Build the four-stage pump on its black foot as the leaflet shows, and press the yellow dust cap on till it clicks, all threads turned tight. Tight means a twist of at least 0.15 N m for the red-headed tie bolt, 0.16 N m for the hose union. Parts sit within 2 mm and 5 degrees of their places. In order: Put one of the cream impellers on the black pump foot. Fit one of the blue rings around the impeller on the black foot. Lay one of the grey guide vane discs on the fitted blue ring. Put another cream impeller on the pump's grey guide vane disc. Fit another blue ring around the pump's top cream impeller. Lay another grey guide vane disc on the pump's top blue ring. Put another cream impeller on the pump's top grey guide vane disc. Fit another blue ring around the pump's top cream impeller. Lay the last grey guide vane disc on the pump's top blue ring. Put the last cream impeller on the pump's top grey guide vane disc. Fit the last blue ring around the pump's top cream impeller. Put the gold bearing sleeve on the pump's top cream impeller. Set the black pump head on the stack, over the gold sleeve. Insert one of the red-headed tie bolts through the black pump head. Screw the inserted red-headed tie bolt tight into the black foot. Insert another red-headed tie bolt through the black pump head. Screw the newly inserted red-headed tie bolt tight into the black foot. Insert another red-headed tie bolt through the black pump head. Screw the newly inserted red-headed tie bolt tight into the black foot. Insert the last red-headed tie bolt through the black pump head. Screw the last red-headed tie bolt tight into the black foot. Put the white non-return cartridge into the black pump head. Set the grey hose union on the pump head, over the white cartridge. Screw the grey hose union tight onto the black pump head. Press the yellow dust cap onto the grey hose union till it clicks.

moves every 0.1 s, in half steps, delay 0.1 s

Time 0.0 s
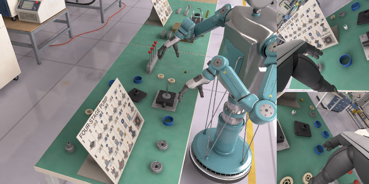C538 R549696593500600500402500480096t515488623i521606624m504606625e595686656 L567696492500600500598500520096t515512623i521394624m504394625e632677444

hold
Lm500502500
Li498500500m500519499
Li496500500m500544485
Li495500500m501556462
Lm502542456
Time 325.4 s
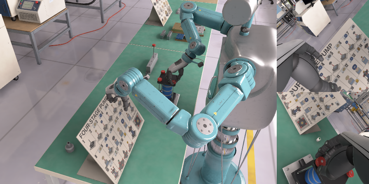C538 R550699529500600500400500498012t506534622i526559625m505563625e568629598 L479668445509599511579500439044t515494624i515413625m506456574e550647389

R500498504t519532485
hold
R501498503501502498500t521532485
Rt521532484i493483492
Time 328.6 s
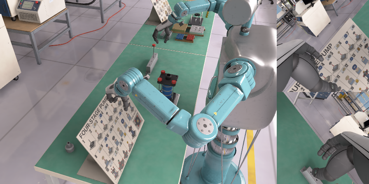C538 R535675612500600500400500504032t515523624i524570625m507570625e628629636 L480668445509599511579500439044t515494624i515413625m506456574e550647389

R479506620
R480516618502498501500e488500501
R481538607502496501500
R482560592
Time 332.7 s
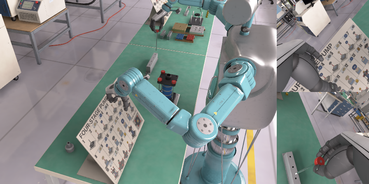C538 R533673641500600501410500457016t515530624i524562626m506562625e622630635 L480668445509599511579500439044t515494624i515413625m506456574e550647389

R525468448500430500500
R525468448500430500500
R527470449500430500500
R527470449498430499500
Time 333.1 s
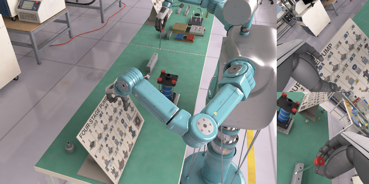C538 R539666630499600501443500418016t515530624i524562626m506562625e618628634 L480668445509599511579500439044t515494624i515413625m506456574e549647389

R527470449498430499500
R525470448500430500500e463484490
R525470448500430500500e465480489
R527470449500430500500
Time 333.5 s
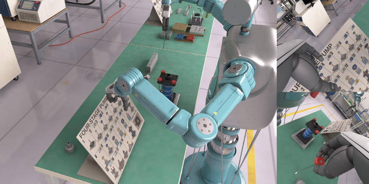C538 R544659619498600500491500400016t515530624i524562626m506562625e611625632 L480668445509599511579500439044t515494624i515413625m506456574e550647389

R526472450501434498500
R519476458499446497500
R513482471498460499500
R508492484500478500500
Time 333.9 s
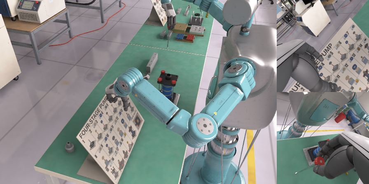C538 R549653610498600499532500405016t515530624i524562626m506562625e605623630 L479668445509599511579500439044t515494624i515413625m506456574e550647389

hold
R500500500t500515495
hold
hold
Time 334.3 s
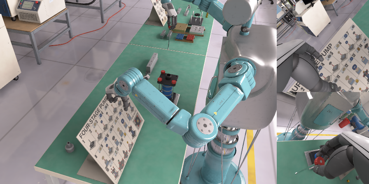C538 R549653610498600500535500406016t514531624i524562625m506562625e605623630 L480668445509599511579500439044t515494624i515413625m506456574e550647389

B499506497
B498516493
R500498496 B497527488
B495537484
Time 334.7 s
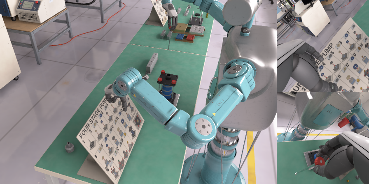C538 R550653606498600500533500405016t514530624i524562625m506562625e606623624 L477668443509599510578500437044t515494624i515413625m506456574e546647384

B494546480
B494553476
B494559473
B493562472
